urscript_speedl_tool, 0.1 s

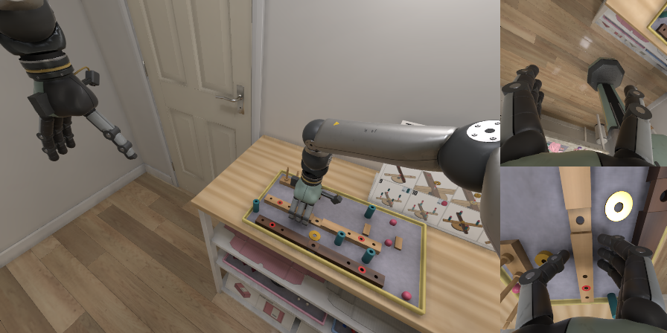R 176 586 472, 0 100 0, -53 0 -85, 43, tips 0 -31 145, 23 30 147, 0 30 147, -23 29 146. L -316 261 369, 0 100 0, 99 0 -11, 126, tips 0 76 145, 23 -74 147, 0 -74 147, -23 -74 147. Base. Camera 616, 0 64 77, 100 0 0

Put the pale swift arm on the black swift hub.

speedl(in_tool([0.001, -0.004, 0.006, 0.00, 0.00, 0.00]), a=5) # right
rq_move(186) # right
set_thumb([0.000, 0.035, 0.000]) # right
set_index([0.000, -0.035, 0.000]) # right
set_middle([0.000, -0.035, 0.000]) # right
set_ring([0.000, -0.035, 0.000]) # right
speedl(in_tool([0.000, 0.000, 0.000, 0.00, 0.00, 0.00]), a=5) # left
rq_move(0) # left
set_thumb([0.000, 0.000, 0.000]) # left
set_index([0.000, 0.000, 0.000]) # left
set_middle([0.000, 0.000, 0.000]) # left
set_ring([0.000, 0.000, 0.000]) # left
set_base([0.000, 0.000, 0.00])
